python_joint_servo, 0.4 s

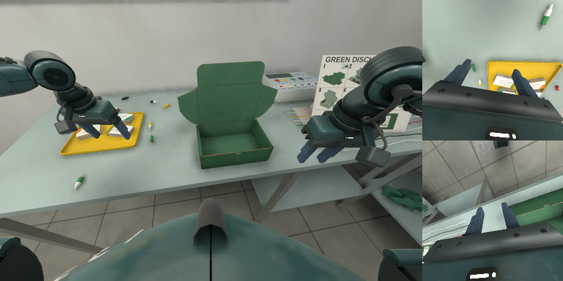R joints 103 70 -88 134 -82 95 -115, 333 -253 147, 10 0 -100, 1 100 0, 40. L joints 122 66 -121 112 96 -77 39, 445 314 120, 15 -2 -99, 6 100 -1, 91. Torso joints 360. Base. Head 0 46. Camera 110 0 439, 70 0 -72, 0 -100 0
right.servo_j([1.804, 1.225, -1.544, 2.347, -1.429, 1.652, -2.005])
right.gripper.move(0.040)
left.servo_j([2.125, 1.143, -2.106, 1.947, 1.676, -1.342, 0.688])
left.gripper.move(0.091)
torso.move(0.360)
base.move(0.000, 0.000, 0.000)
head.move(-0.001, 0.801)

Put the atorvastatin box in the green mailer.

right.servo_j([1.803, 1.225, -1.545, 2.347, -1.431, 1.650, -2.005])
left.servo_j([1.971, 1.034, -2.080, 1.562, 1.705, -1.211, 0.370])
left.gripper.move(0.107)
